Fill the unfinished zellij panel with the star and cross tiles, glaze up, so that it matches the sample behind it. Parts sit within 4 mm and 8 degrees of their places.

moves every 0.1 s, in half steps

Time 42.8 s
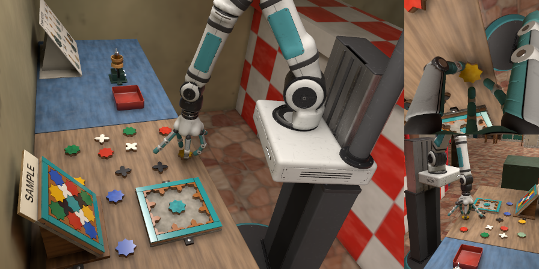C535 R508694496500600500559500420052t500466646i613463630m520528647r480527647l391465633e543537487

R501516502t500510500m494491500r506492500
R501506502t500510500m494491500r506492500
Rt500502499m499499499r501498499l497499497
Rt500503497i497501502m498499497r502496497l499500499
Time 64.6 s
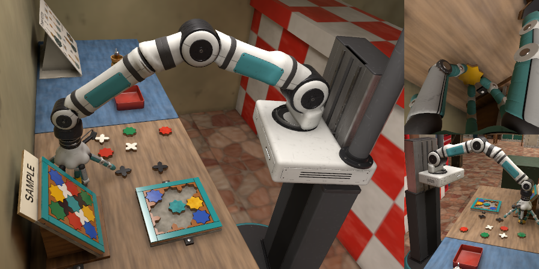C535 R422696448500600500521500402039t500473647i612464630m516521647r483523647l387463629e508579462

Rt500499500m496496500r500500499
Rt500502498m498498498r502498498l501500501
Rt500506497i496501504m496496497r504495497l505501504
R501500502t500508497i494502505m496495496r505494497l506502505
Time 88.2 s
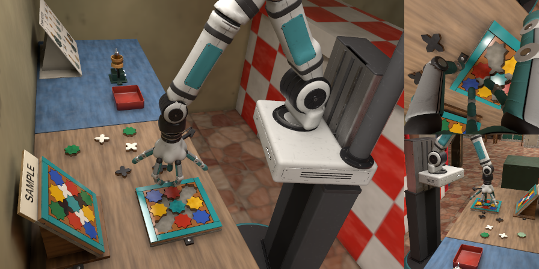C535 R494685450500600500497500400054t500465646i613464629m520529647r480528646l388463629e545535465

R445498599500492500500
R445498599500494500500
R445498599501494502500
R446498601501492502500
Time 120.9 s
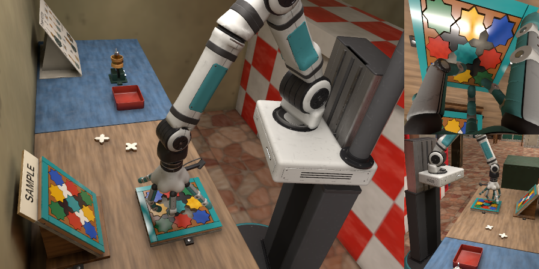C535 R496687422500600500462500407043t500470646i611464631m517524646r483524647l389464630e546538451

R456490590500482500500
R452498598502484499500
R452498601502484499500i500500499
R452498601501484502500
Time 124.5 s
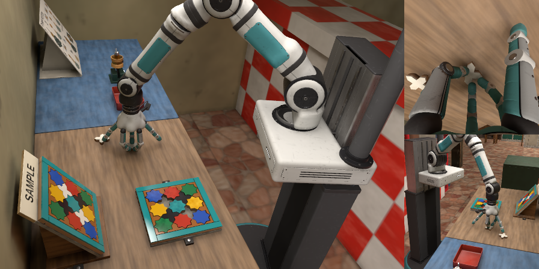C535 R458696499500600500514500401026t500479646i600467640m511518646r489517646l401468640e522555488

R503462497500502500500t500504498m499496498r501497498l504501502
R517454480500508500500l501500500
R533452459500514500500l501500500
R549464435500518500500i501500499r501497499l503501501
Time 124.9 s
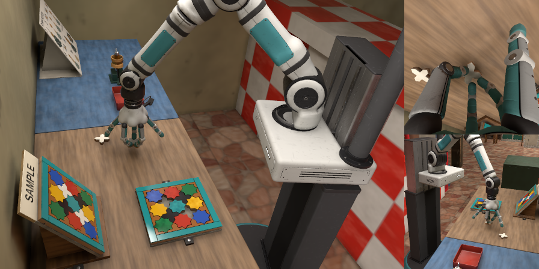C535 R461687495500600500508500400025t500478646i600468640m511517646r489516645l404469642e528548485

R561478417500518500500
R567490409500518500500t500506497i499500500m498496498r501496498l504501502
R569496408499518498500t500507497i496501502m498495498r502495498l503501502
R569500408499516498500i495501503
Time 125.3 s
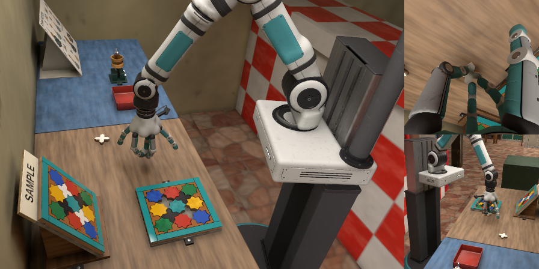C535 R472685478499600501496501400025t500478646i599468640m511517645r490516645l408470644e536541476

R567500409497516500500i495502503l502501501
R568498411498518501500i495502503
R568498411500518500500
R569498408499516498500
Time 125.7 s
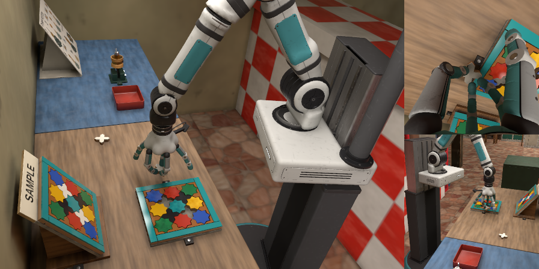C535 R489685456499600501482501402025t500478646i593470644m511517646r490516646l411471645e543536466

R567498409499516498500
R568498411497518500500
R567500412497518500500
R562504419499518498500
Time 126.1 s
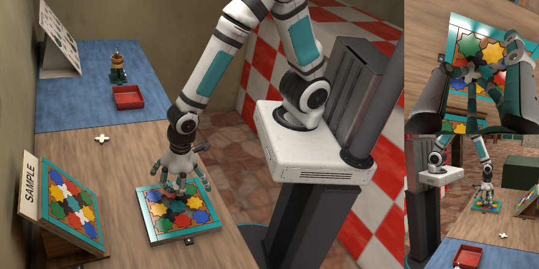C535 R503685436499600501469500405025t500478646i592470644m511517646r490516646l411471645e550534457

R553510429499518498500
R537514448497516500500
R522512468497512500500
R512508487499508498500
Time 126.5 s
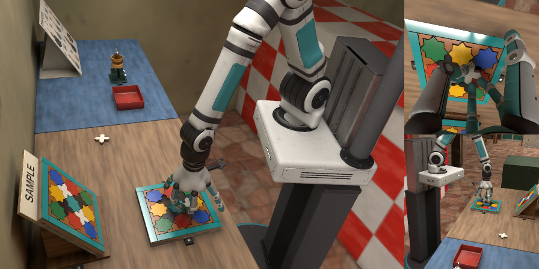C535 R511688424499600500458500409025t500478646i592470644m511517646r490516646l411471645e552535451

Rt500505498i499500500m499497499r501497499
R501498502
Rl499499499
R501498502498498501500i499500500
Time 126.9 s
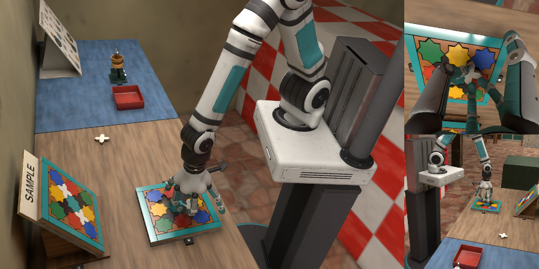C535 R512688423500600500457500410025t500478646i591471644m511517646r490516646l411471645e552535450

R498504501498494501500
R498510501500492500500
R498514501
R500516500
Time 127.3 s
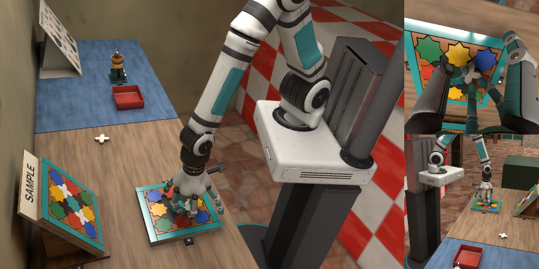C535 R511690423500600500461500408025t500478646i590471645m511517646r490516646l410470644e550537449

R501516502
R503512503i501500500l499500500
Rt500502498i507498497m501499499r499499499l493498497
R501500502t500497500i515495491m504503500r496504500l484495491
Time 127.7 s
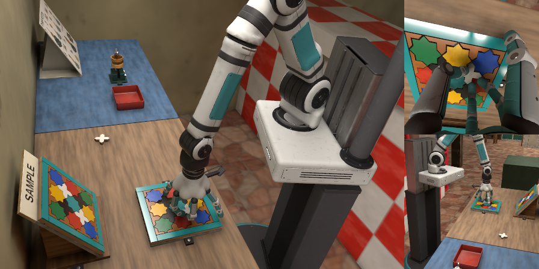C535 R511693423500600500461500408025t500478646i591470644m511517646r490516646l409470644e548538448

Rt500494501i518494488m506505501r494506501l483495489
Rt500493501i515495488m505506501r494506501l485495488
Ri509497492
Rt500498500i504499496m501502500l496499496
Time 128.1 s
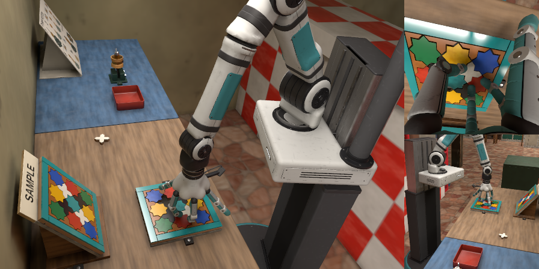C535 R511693423500600500461500408040t500472647i609465633m517522646r484522646l391464633e548538448

Rl496499496
Rl497499498
hold
Rl496499496
Rl498499498
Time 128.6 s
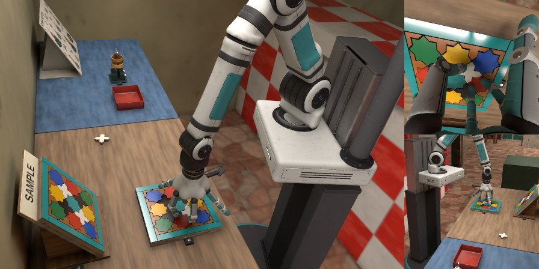C535 R511693423500600500461500408041t500471647i609465632m517523646r483523646l389464630e548538448

hold
R501496502t500499500m501501500r500501500
R501482502
R500466506
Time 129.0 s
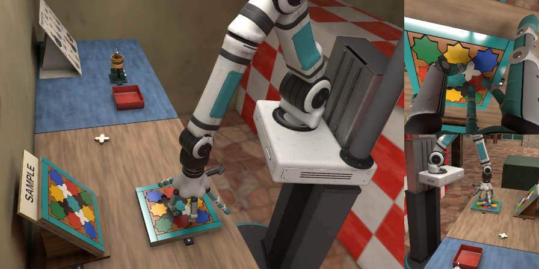C535 R511691423500600500461500408043t500470647i609465632m517524646r483523646l388463629e549538448

R486458520500502500500
R467462536500504500500
R446478554500506500500
R435492568500506500500
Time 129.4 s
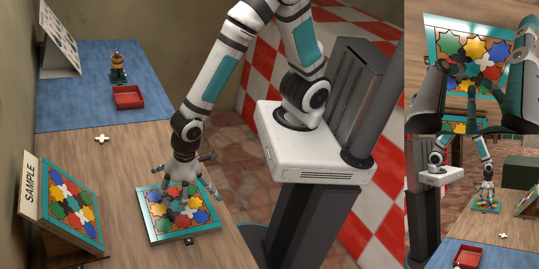C535 R505685430500600500458500409043t500470647i610465632m518524646r483524646l388463629e551535455

R428498576500506500500
R427500575500506500500
R427500575501506502500
R428498576501506502500
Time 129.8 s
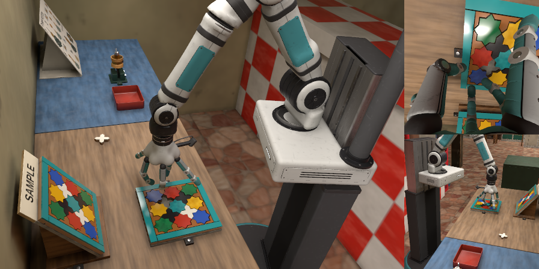C535 R487685448500600500454500411043t500470647i610465632m518524646r483524646l388463629e543537462

R428496576501504502500
R428498576501504502500
R427498575501506502500
R427498575501506502500
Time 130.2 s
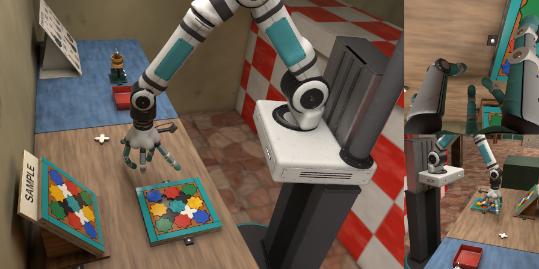C535 R471685464500600500450500413043t500470647i610465632m518524646r483524646l388463629e535542470

R428498576501506502500
R428498576501506502500
R427498575500506500500
R429498574500506500500
